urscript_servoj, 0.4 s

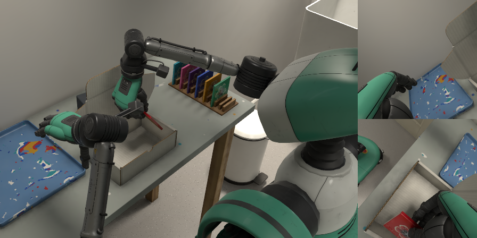R joints 95 10 -70 61 79 -103 -42, 564 -50 997, 1 -56 -83, 0 83 -56, 2, tips 15 38 125, 21 55 125, 3 54 126, -12 53 121, -27 51 109. L joints 48 41 -15 127 34 -98 34, 524 224 1067, 27 0 -96, -96 0 -27, 96, tips 15 12 123, 21 -106 124, 4 -106 125, -13 -107 122, -28 -104 102. Torso joints 228. Base. Camera -78 606 1732, 47 -61 -63, -74 -66 8
servoj([1.6535, 0.1785, -1.2187, 1.0599, 1.3781, -1.7944, -0.7279]) # right
rq_move(251) # right
set_thumb([0.015, 0.038, 0.125]) # right
set_index([0.021, 0.055, 0.125]) # right
set_middle([0.003, 0.054, 0.126]) # right
set_ring([-0.012, 0.053, 0.121]) # right
set_little([-0.027, 0.051, 0.109]) # right
servoj([0.8373, 0.7080, -0.2581, 2.2148, 0.5979, -1.7180, 0.5854]) # left
rq_move(0) # left
set_thumb([0.015, 0.012, 0.123]) # left
set_index([0.021, -0.106, 0.124]) # left
set_middle([0.004, -0.106, 0.125]) # left
set_ring([-0.013, -0.107, 0.122]) # left
set_little([-0.028, -0.104, 0.102]) # left
set_torso([0.228])
set_base([0.000, 0.000, 0.0000])

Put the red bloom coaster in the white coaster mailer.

servoj([1.5630, 0.2039, -1.2704, 1.0923, 1.3447, -1.6950, -0.7264]) # right
rq_move(255) # right
set_thumb([0.015, 0.056, 0.118]) # right
set_index([0.020, 0.046, 0.122]) # right
set_middle([0.005, 0.046, 0.121]) # right
servoj([0.8343, 0.7089, -0.2577, 2.2157, 0.5973, -1.7164, 0.5857]) # left
set_base([0.000, 0.000, 0.0004])
